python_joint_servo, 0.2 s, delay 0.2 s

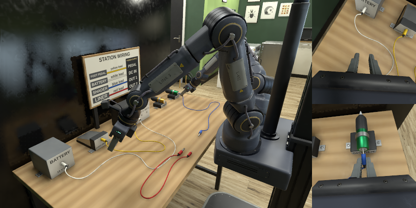R joints 30 43 7 95 -7 -3 -28, 607 -380 866, 67 1 -74, 1 -100 -1, 10. L joints 40 13 1 107 -18 21 -4, 426 510 976, 44 20 -88, 42 -91 0, 24. Torso joints 529. Base. Camera -54 913 1398, 53 -75 -39, -82 -57 -1
right.servo_j([0.523, 0.750, 0.118, 1.657, -0.120, -0.047, -0.493])
right.gripper.move(0.010)
left.servo_j([0.700, 0.219, 0.026, 1.866, -0.321, 0.368, -0.071])
left.gripper.move(0.024)
torso.move(0.529)
base.move(0.000, 0.000, 0.000)

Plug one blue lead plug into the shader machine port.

right.servo_j([0.515, 0.767, 0.124, 1.622, -0.120, -0.057, -0.492])
right.gripper.move(0.000)
left.servo_j([0.700, 0.221, 0.025, 1.865, -0.322, 0.367, -0.069])
